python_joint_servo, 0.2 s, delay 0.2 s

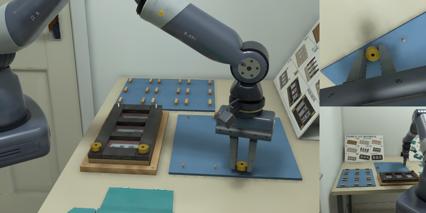R joints 44 62 58 0 60 97, 481 -403 22, 0 0 -100, -64 77 0, 24. Torso joints 492. Base. Camera -37 -962 480, 46 80 -40, 86 -50 -2
arm.servo_j([0.763, 1.077, 1.018, -0.001, 1.048, 1.684])
arm.gripper.move(0.024)
torso.move(0.492)
base.move(0.000, 0.000, 0.000)

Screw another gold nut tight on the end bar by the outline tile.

arm.servo_j([0.759, 1.018, 1.024, -0.001, 1.101, 1.636])
arm.gripper.move(0.022)
